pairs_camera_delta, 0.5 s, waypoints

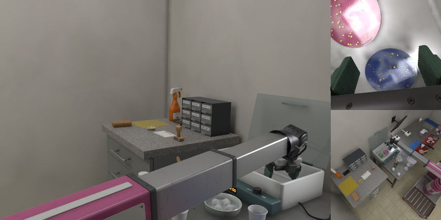R 443 256 1051, -7 88 48, 99 -1 15, 94. Camera 1247, 1 -99 -17

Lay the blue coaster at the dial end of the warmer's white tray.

position x=-8 y=-115 z=-28 rotation rx=+0.0 ry=+0.0 rz=-0.1
